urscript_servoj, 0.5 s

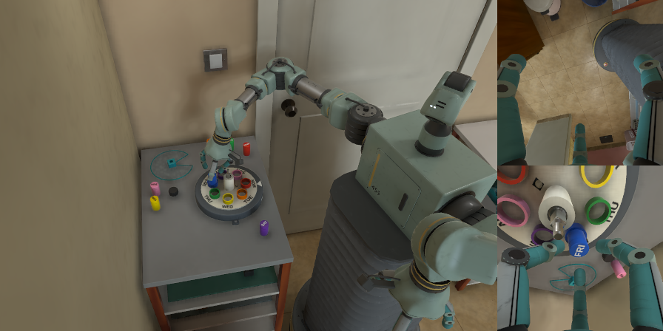R joints 86 80 -93 112 101 -89 62, 440 -470 926, 24 -8 -97, 97 -1 24, 47, tips 0 -32 146, 27 16 146, -27 15 146. L joints -14 130 41 115 -82 110 -80, 338 301 1220, 0 0 -100, 0 -100 0, 142, tips 0 82 147, 71 -41 147, -71 -41 147. Torso joints 373. Base. Camera 725 472 1930, -29 -64 -71, -91 41 0
servoj([1.4994, 1.4034, -1.6247, 1.9603, 1.7586, -1.5460, 1.0738]) # right
rq_move(170) # right
set_thumb([0.000, -0.032, 0.146]) # right
set_index([0.027, 0.016, 0.146]) # right
set_middle([-0.027, 0.015, 0.146]) # right
servoj([-0.2483, 2.2665, 0.7230, 2.0136, -1.4281, 1.9254, -1.3999]) # left
rq_move(0) # left
set_thumb([0.000, 0.082, 0.147]) # left
set_index([0.071, -0.041, 0.147]) # left
set_middle([-0.071, -0.041, 0.147]) # left
set_torso([0.373])
set_base([0.000, 0.000, 0.0000])

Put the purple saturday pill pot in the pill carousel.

servoj([1.6076, 1.4318, -1.5205, 2.0326, 2.0991, -1.6673, 0.9495]) # right
rq_move(169) # right
set_index([0.028, 0.016, 0.146]) # right
set_middle([-0.028, 0.016, 0.146]) # right
set_base([0.000, 0.000, 0.0001])
